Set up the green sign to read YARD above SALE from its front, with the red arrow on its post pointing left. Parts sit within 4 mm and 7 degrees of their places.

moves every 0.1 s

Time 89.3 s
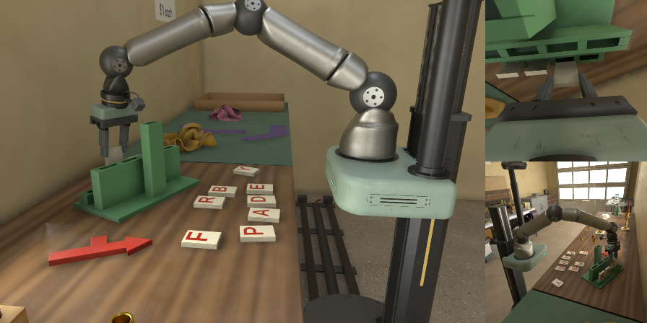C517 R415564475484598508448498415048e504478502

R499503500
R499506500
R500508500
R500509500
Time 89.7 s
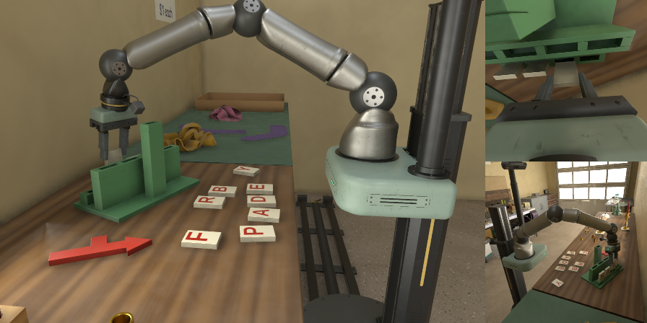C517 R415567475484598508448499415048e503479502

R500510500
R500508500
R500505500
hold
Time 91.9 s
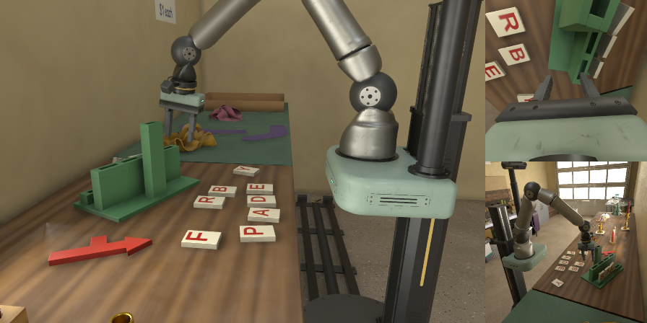C517 R458559493488599508406486531054e535447503

R551514501494544490500
R549517498496542486500
R548518494498541484500
R547520490501542484500
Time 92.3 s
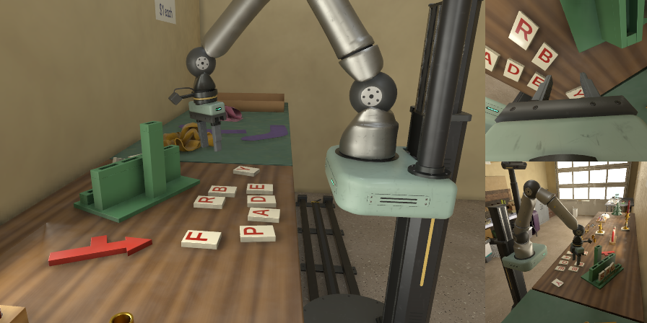C517 R477566492509600504437502578054e537445499

R546521487504542483500
R544523486506539482500
R543526484507535482500
R537526484506526485500
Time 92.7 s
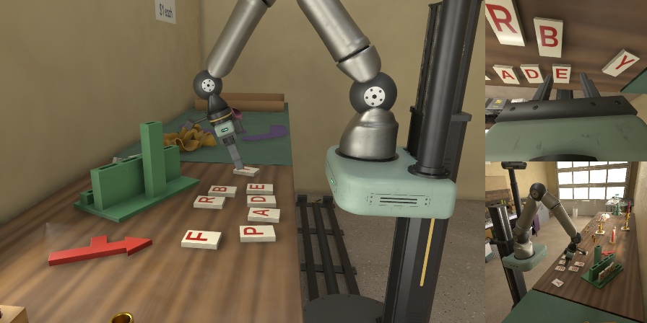C517 R500578485538592498499503600054e530449496

R526524488504514491500
R514517493502506496500
R505507497500502498500
hold
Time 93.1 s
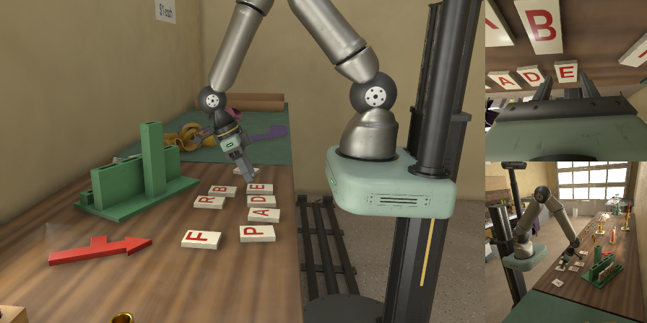C517 R505583482544590496508500600054e524453495

hold
R500500500
R500505500500500500508
R500514500
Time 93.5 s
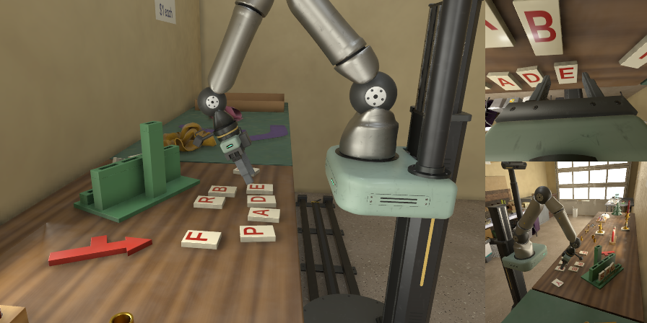C517 R505585482544590496508500600062e523453495

R499519500
R500518500
R500513500
hold
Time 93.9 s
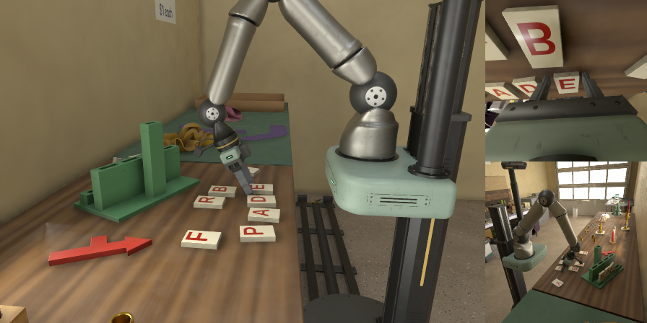C517 R505592482544590496508500600062e518458495

hold
hold
hold
R500500500500500500460
R500500500500500500460
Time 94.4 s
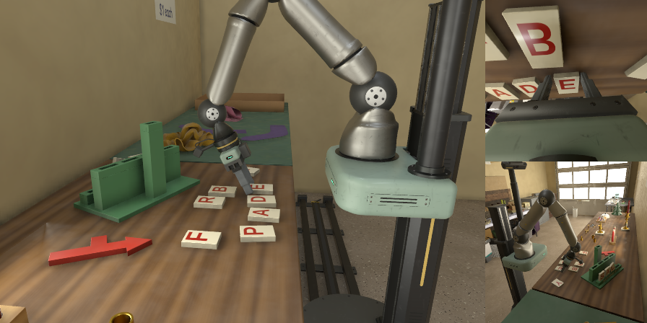C517 R505592482544590496508500600049e518458495

R500500500500500500460
R500500500500500500490
R500498500500500500490
R499489500500500501490
R497478498500499503500
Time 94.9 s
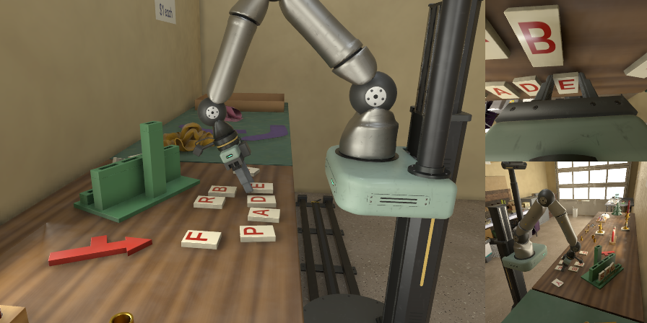C517 R505590482543590496508500600049e520457495

R489473491498495512500
R479473485497491522500
R475475481496489528500
R473478479496487531500
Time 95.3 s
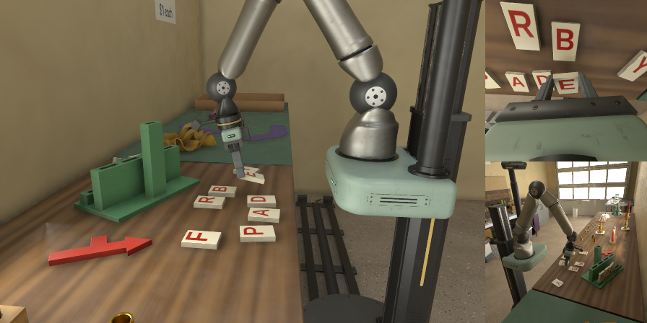C517 R497578476516599496495505600049e535444492

R470481478496487531500
R468483475494487531500
R467487473492486531500
R468490472491486531500
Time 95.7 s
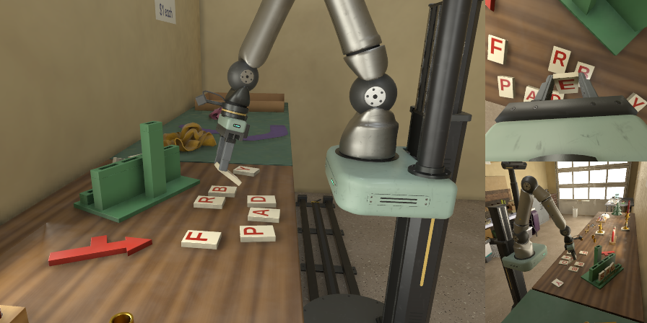C517 R483571465470594486472505596049e546439490

R467494470490486530500e485508509
R468498469488486529500e470516512
R470503469486487528500e455527517
R472507473486488528500
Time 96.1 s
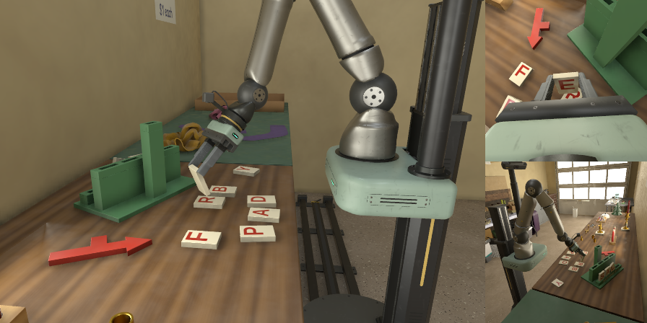C517 R469569452438569462451504587049e535446495

R476514477488490524500
R482519481491493517500
R490519489495497509500
R497516497
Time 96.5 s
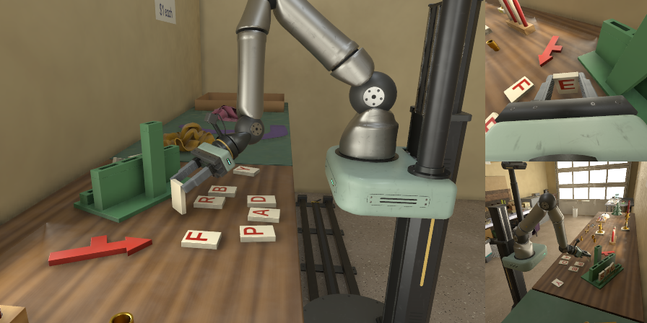C517 R461576444428544447441500581049e514463500

R500509500
hold
hold
R500501501501500500511
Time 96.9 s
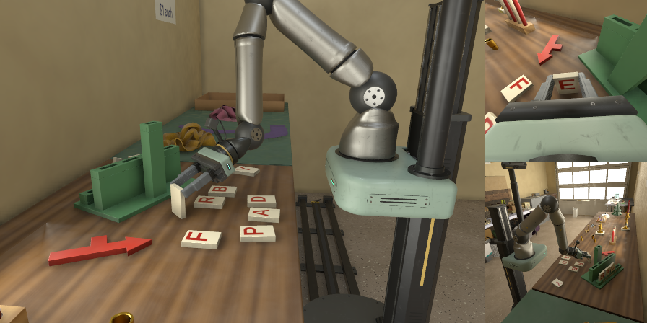C517 R461578443428544447441501581049e512465500

hold
R500501500
hold
R499501500503500495500
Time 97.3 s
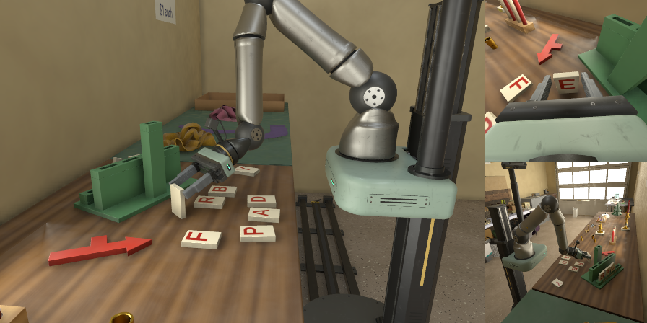C517 R461578444428546447441500581060e512465500

R499501500510500487500
R500501499515500480500
R500501500518500475500
R500502501519500474500
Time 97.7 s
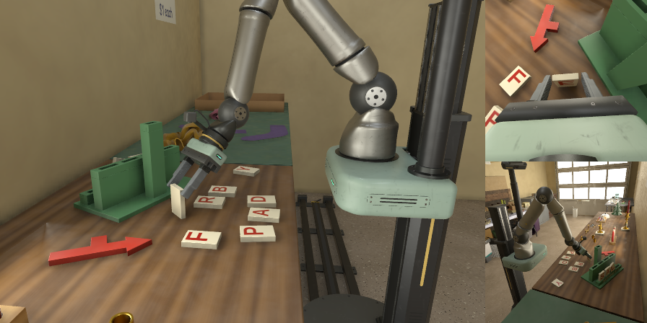C517 R461579443448576461441500580060e522454492

R501501500519500474500
R501501500520500473500
R501502501520500473500
R501502501520500474500
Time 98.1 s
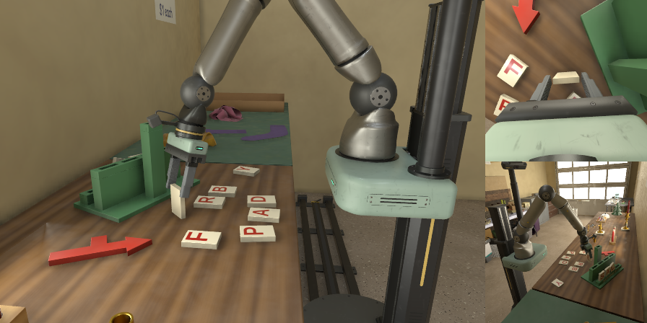C517 R461579443483598487441500580060e524452481

R501502501520500474500
R501501501518500475500
R501502501516500478500
R501501501512500484500
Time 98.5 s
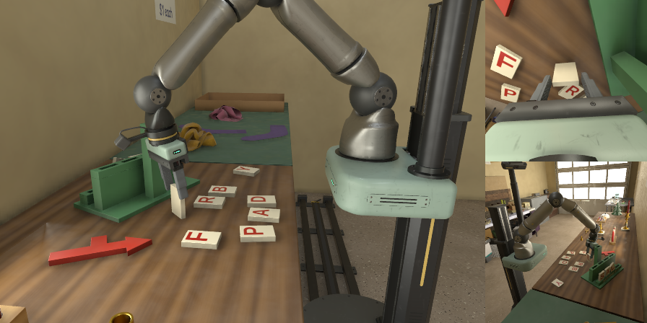C517 R461580443517598513441500580060e513464471

hold
hold
hold
hold
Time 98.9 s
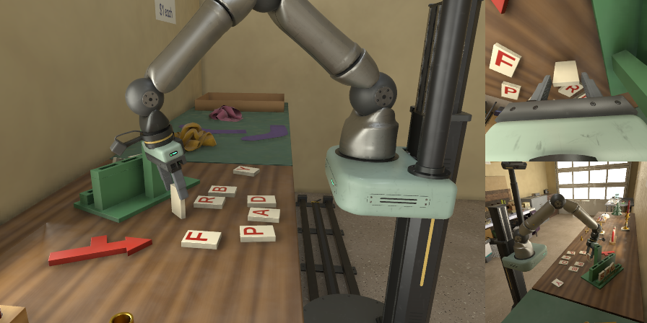C517 R461579443521597515441500580060e511466469

R500500500500500500460
R500500500500500500460
R500501500500500500460
R501501500500500500490
R499494500500500500490
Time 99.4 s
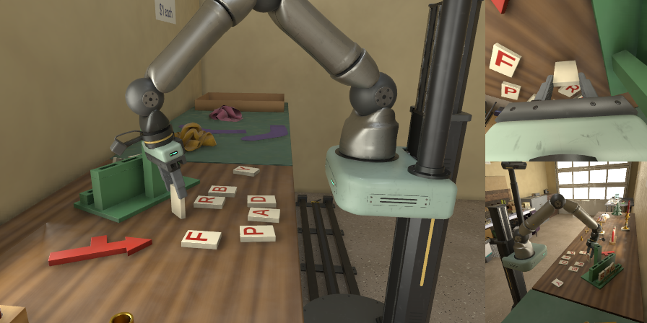C517 R461579443520597515441500580048e511466469

R497483499500500500490
R489472495499493501500
R476466490497481504500
R466466488495469507500
